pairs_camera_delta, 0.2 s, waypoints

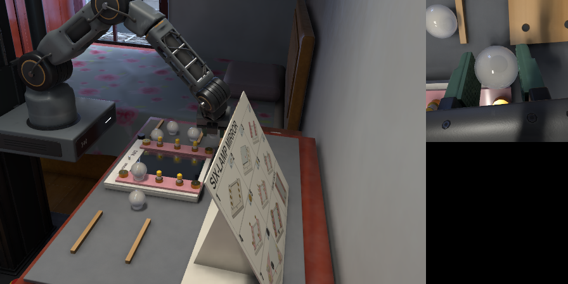R 3 -37 1158, 1 47 88, 99 9 -6, 40. Base. Camera 599, 6 -88 -47

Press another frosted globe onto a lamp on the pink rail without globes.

position x=-120 y=-15 z=-22 rotation rx=+2.7 ry=-35.8 rz=-18.6 grip=-9 | base forward=+0 left=+0 turn_left=+0.0
